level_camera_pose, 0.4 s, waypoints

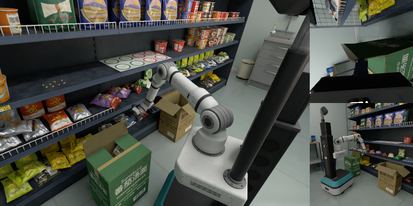R -137 782 965, -62 43 -66, 29 90 31, 0. Base. Camera 1330, 4 52 85, 100 -8 0
R466695491438543434529590531000 B500500500

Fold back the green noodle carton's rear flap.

R451703503438542434529591531000
